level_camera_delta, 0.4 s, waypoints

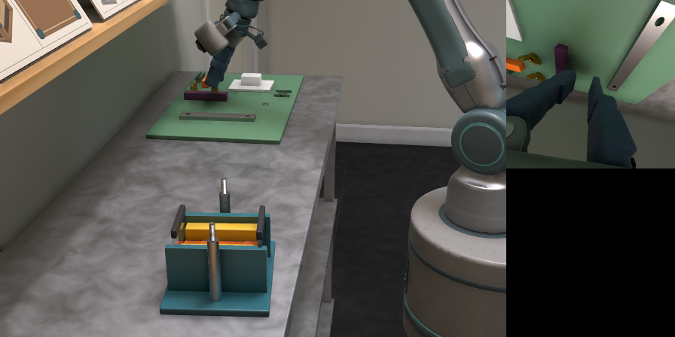R -107 492 1607, -39 92 7, -19 0 -98, 25. Base. Camera 574, -1 41 91, 100 2 0

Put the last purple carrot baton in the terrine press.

R496511556501501503500
